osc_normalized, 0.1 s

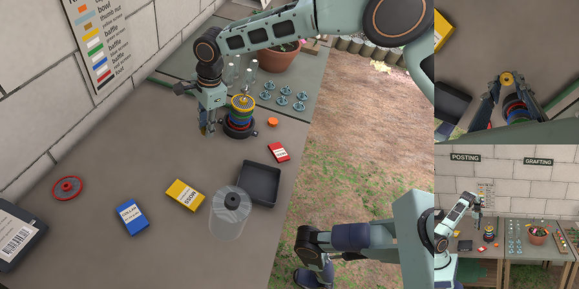R 618 -221 72, 0 0 -100, 74 -67 0, 30. Base. Camera 468 301 666, 13 -62 -78, -95 -30 8

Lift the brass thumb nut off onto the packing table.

[0.001, 0.000, -0.082, 0.002, 0.004, 0.000, 0.70, 0.000, 0.000, 0.000]
